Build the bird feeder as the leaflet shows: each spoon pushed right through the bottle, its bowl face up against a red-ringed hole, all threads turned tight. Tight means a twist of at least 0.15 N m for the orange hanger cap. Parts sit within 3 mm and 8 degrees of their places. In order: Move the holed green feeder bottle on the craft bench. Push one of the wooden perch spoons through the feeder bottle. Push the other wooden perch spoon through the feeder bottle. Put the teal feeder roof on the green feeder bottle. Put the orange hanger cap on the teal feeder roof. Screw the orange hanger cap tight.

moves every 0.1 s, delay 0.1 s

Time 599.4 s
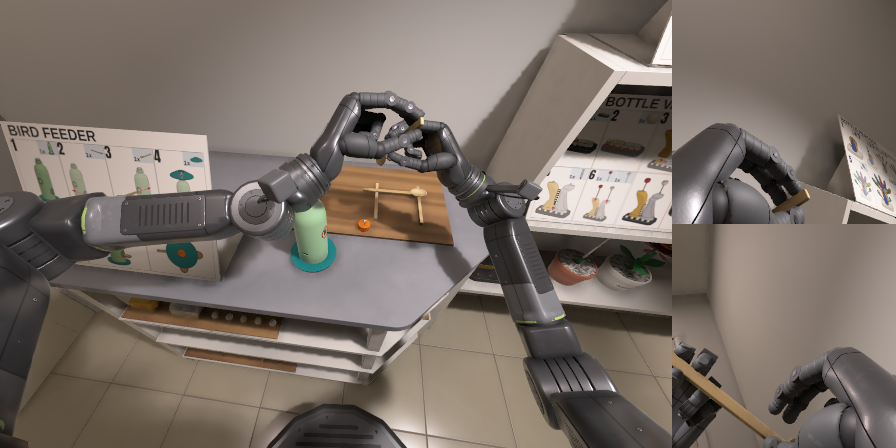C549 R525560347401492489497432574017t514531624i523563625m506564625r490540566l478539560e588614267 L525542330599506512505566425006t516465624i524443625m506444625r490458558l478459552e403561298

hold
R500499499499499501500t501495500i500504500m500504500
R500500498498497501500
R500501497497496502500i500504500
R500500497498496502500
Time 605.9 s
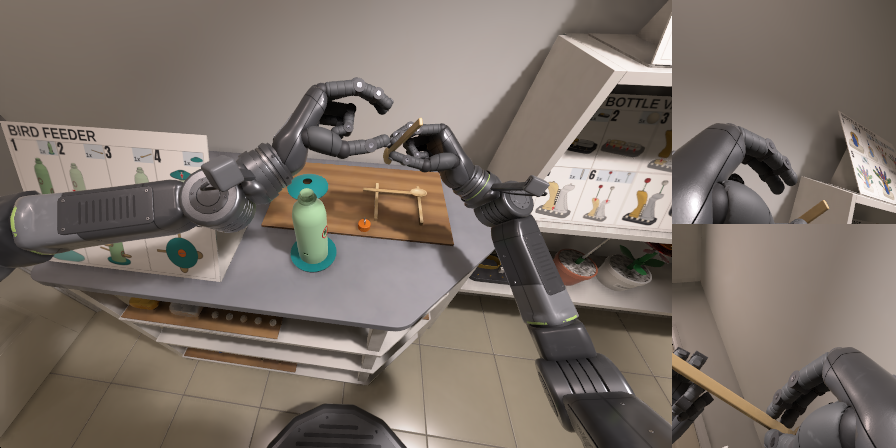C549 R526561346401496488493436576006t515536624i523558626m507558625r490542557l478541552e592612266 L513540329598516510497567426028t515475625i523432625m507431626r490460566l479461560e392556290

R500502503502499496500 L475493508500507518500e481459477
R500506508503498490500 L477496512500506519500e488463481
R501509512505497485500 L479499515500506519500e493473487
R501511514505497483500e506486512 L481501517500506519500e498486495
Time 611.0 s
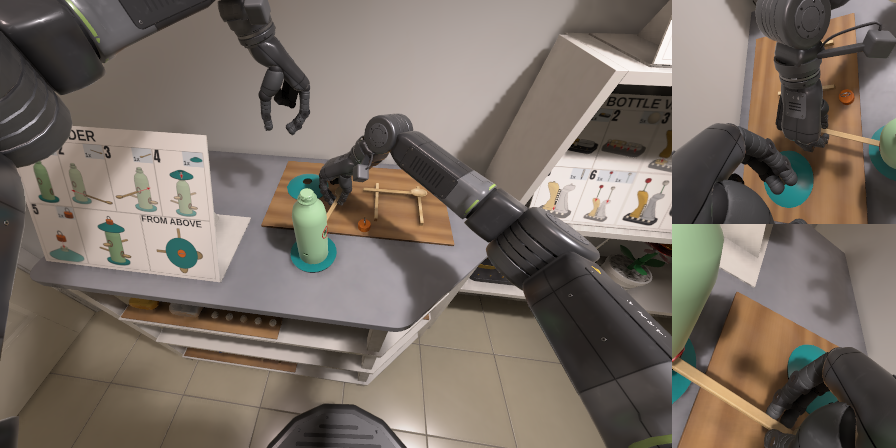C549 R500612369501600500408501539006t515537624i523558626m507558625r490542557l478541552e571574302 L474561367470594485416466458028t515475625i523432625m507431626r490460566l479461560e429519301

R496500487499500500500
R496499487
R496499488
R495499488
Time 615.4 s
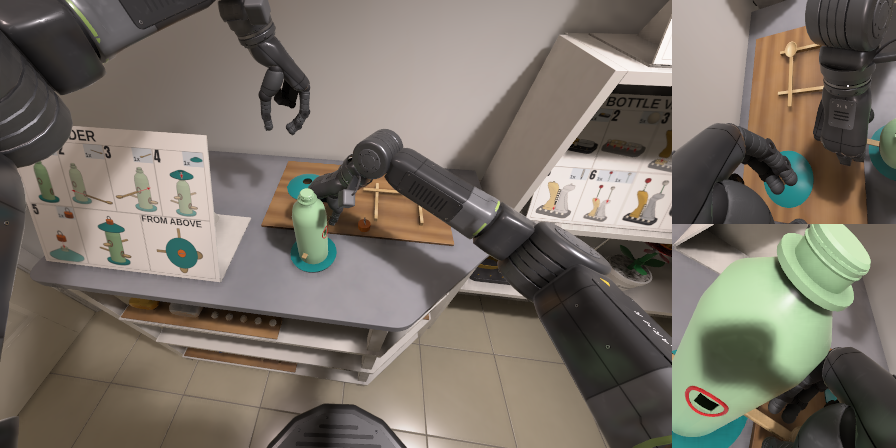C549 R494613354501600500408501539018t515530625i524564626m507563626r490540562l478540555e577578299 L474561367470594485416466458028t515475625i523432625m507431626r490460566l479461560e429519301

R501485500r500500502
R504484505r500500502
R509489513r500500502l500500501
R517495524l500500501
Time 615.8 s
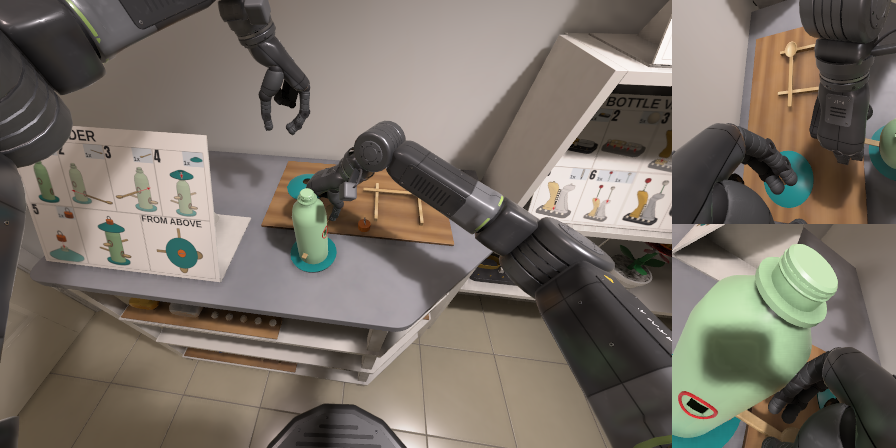C549 R495608355501600500408501539018t515530625i524564626m507563626r490540565l479539558e576575300 L474561368470594485416466458028t515475625i523432625m507431626r490460566l479461560e429519301

R522498531500500501500l500500501
R523499532
R520500528
R512505517
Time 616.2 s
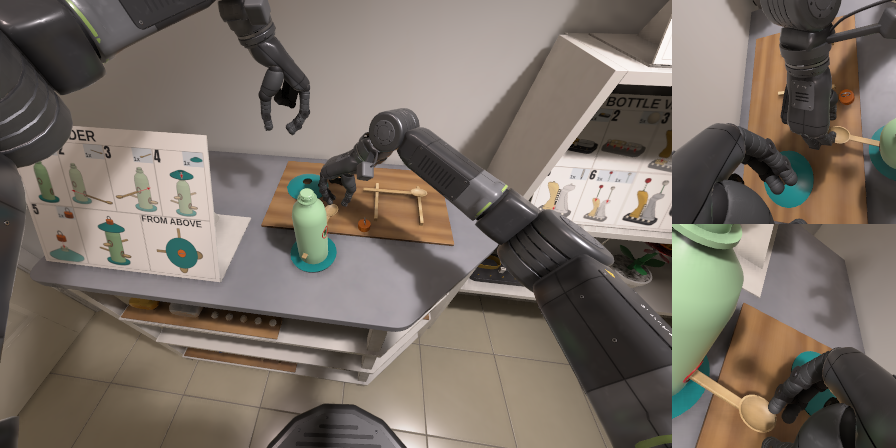C549 R503608366500600499408501539018t515530625i524564626m507563626r490540566l478539559e575573301 L474561368470594485416466458028t515475625i523432625m507431626r490460566l479461560e429519301

R506511508e497500501
R501512498
R498508491
R495504486
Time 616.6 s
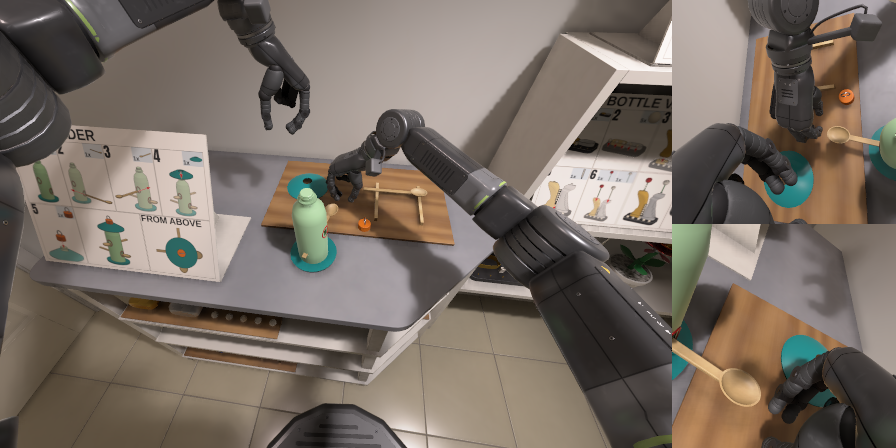C549 R506611371500600499408501539018t515530625i524564626m507563626r490540566l478539559e574573302 L474561367470594485416466458028t515475625i523432625m507431626r490460566l479461560e429519301

R494501483
R493500482
R493499482
R493499484
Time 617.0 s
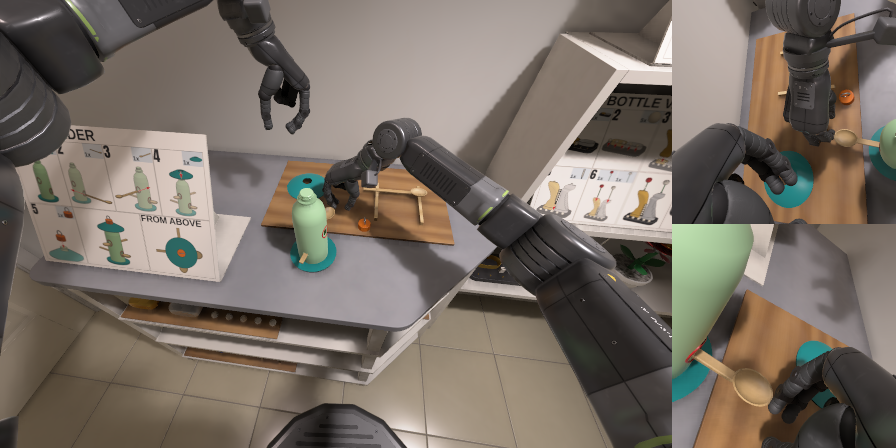C549 R503612365500600500408500539018t515530625i524564626m507563626r490540566l478539559e577576300 L474561367470594485416466458028t515475625i523432625m507431626r490460566l479461560e429519301

R494499485
R495499487
R497498490
R498498494
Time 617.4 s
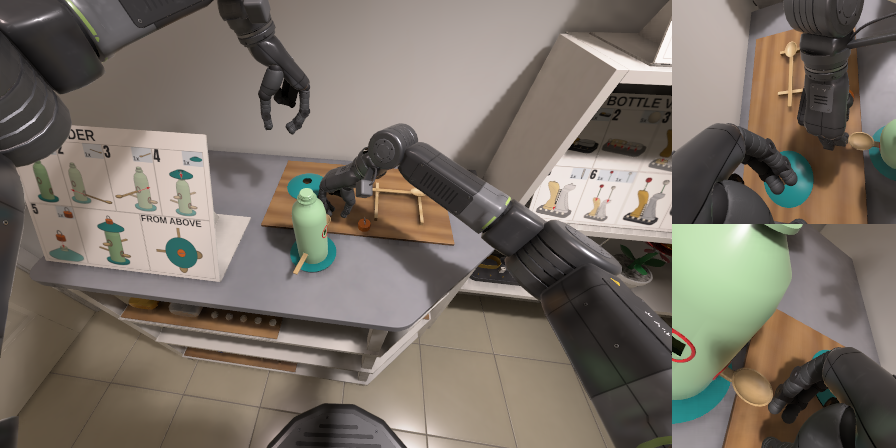C549 R501613359500600500408500539018t515530625i524564626m507563626r490540566l478539559e579577299 L474561367470594485416466458028t515475625i523432625m507431626r490460566l479461560e429519301

hold
hold
hold
R504495508i500501500m500501500
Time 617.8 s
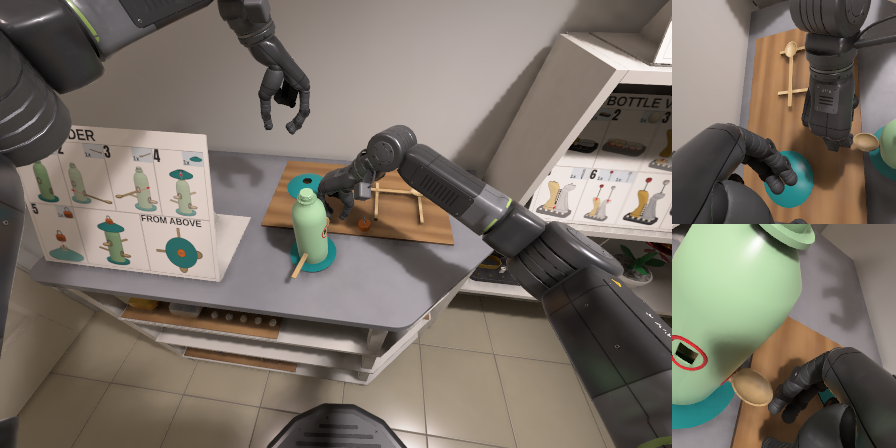C549 R500612358500600500408501539018t515530625i524564626m507563626r490540566l478539559e579577299 L474561367470594485416466458028t515475625i523432625m507431626r490460566l479461560e429519301

R508490516
R513483522500503501500
R518481522500508500500
R521484518501513500500
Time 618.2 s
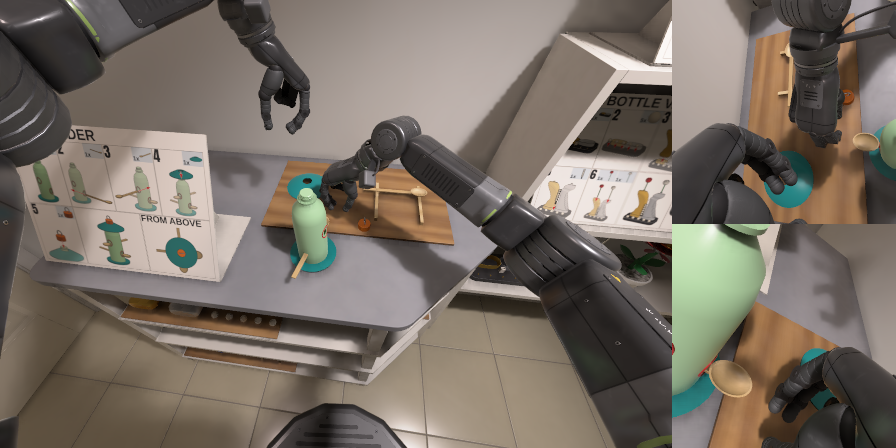C549 R504608365500600499409500542019t515530625i524564626m507564626r490540566l478539559e578573300 L474561367470594485416466458028t515475625i523432625m507431626r490460566l479461560e429519301

R523490513501517500500
R523495510500519500500
R523497509500519500500e515496496
R522498508500519500500e514496496
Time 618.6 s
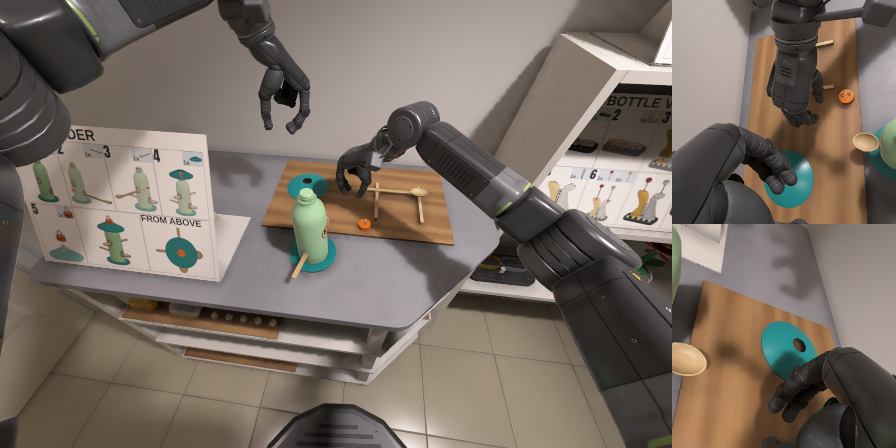C549 R512605370500600500420500559019t515530625i524564626m507564626r490540566l478539559e582572300 L474561367470594485416466458028t515475625i523432625m507431626r490460566l479461560e429519301

R522498508501519500500
R522499507501519500500
R522499507500518500500
R522499507500518500500
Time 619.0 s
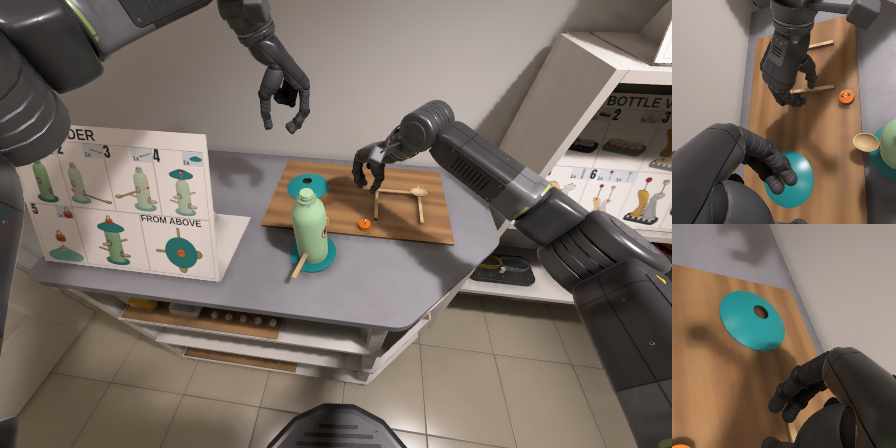C549 R521604374500600500439499579019t515530625i524564626m507564626r490540566l478539559e588571298 L474561367470594485416466458028t515475625i523432625m507431626r490460566l479461560e429519301

R522498508500519500500
R521498507500519499500
R521498507500518499500
R522498507500518500500
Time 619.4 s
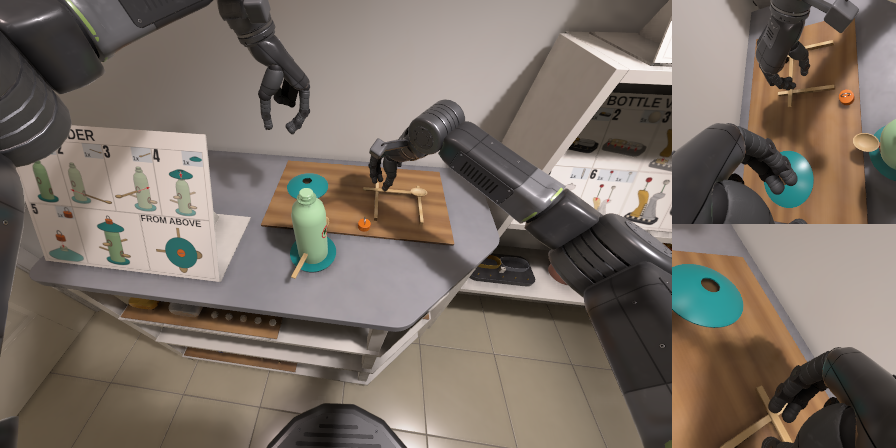C549 R530604377500600500462500592019t515530625i524564626m507564626r490540566l478539559e591571296 L474561367470594485416466458028t515475625i523432625m507431626r490460566l479461560e429519301

R522499508500519500500
R522499508500519500500
R521499508500519499500
R520500507500518499500e499495501
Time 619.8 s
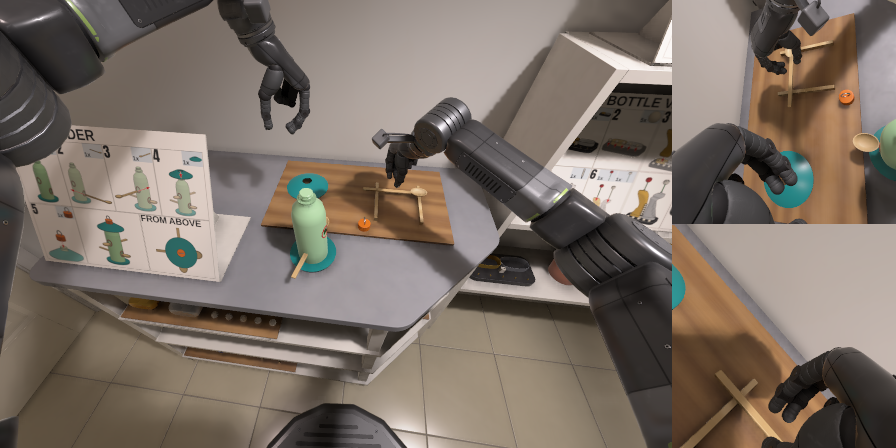C549 R539604381500600500488500599019t515530625i524564626m507564626r490540566l478539559e592571296 L474561367470594485416466458028t515475625i523432625m507431626r490460566l479461560e429519301

R518502506500516500500
R514508504501512500500
R508514502501507500500
R503511500500503499500
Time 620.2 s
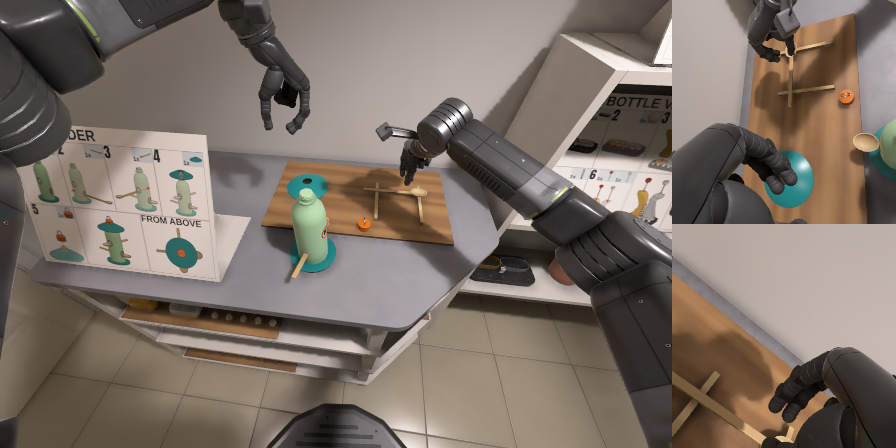C549 R547606384500600500510500599019t515530625i524564626m507564626r490540566l478539559e592570296 L474561367470594485416466458028t515475625i523432625m507431626r490460566l479461560e429519301

hold
R499498499500500500500
hold
R500500499
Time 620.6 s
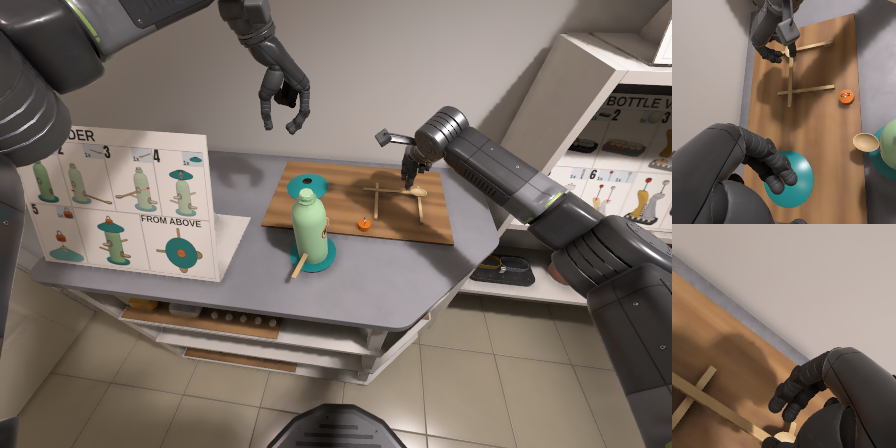C549 R548609384500600500513500599019t515530625i524564626m507564626r490540566l478539559e591571296 L474561367470594485416466458028t515475625i523432625m507431626r490460566l479461560e429519301

R500506500
R499512500
R498515499
R499514499
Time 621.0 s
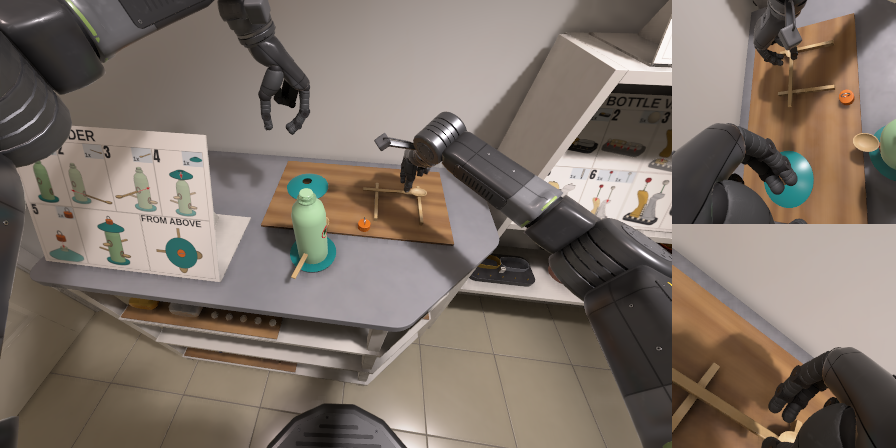C549 R548613384500600500513500599019t515530625i524564626m507564626r490540566l478539559e591573296 L474561367470594485416466458028t515475625i523432625m507431626r490460566l479461560e429519301

R500512499
R500510499
R500506499
R500502499
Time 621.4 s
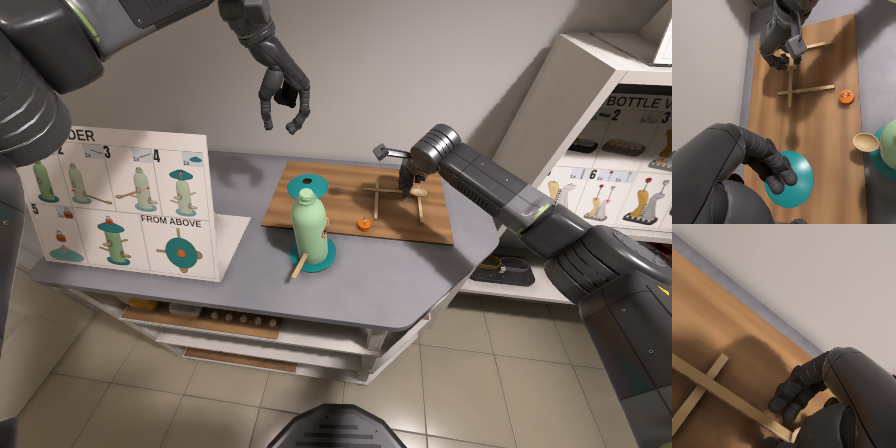C549 R548618384500600500513500599019t515530625i524564626m507564626r490540566l478539559e591575295 L474561367470594485416466458028t515475625i523432625m507431626r490460566l479461560e429519301

hold
hold
Rt500506500i500493500m500494500
hold
Rt500506500i500493500m500494500
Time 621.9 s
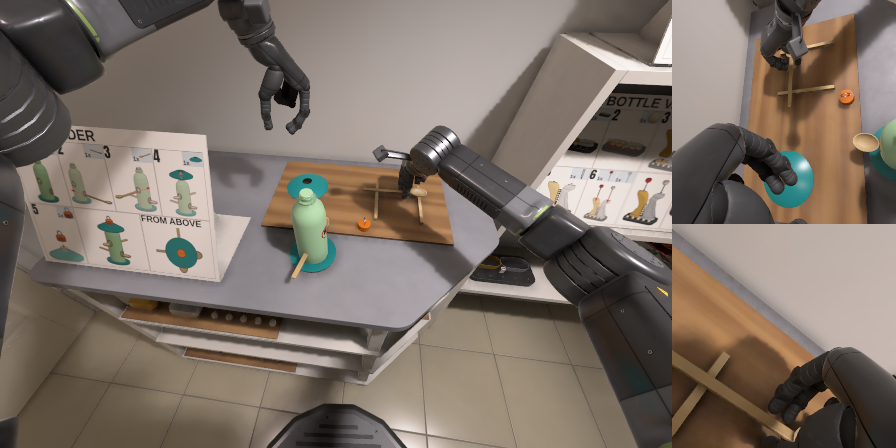C549 R548618384500600500513500599014t515532625i524562626m507562626r490540566l478539559e590576295 L474561367470594485416466458028t515475625i523432625m507431626r490460566l479461560e429519301

Rt500506499i500493499m500494499
Rt500501499i500496499m500494499
Rt500504499m500498499
Rt501509497i499497498m499498498r500500498l501501499
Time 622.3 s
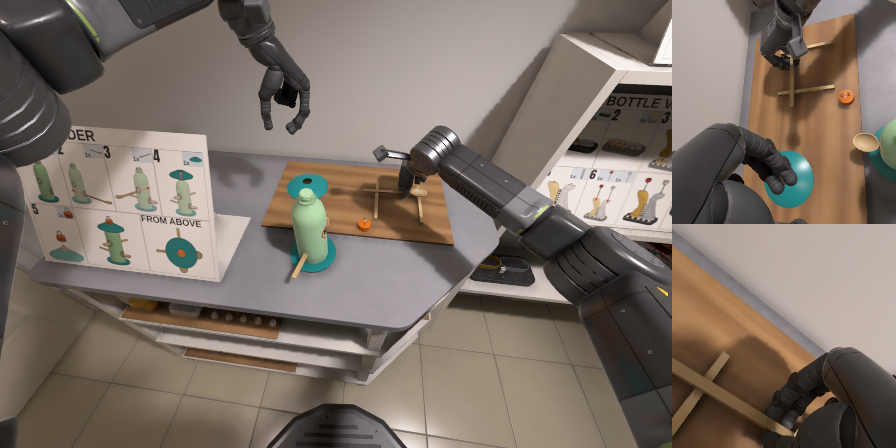C549 R548618384500600500513500599007t515534625i524556626m507556626r490540566l478539559e591576295 L474561367470594485416466458028t515475625i523432625m507431626r490460566l479461560e429519301

Rt501511497i499497499r500500497l501501497
R499495499i499496499m499497498
R499490499r500500497
R499482497t501508498m500496499r500500497l500500498
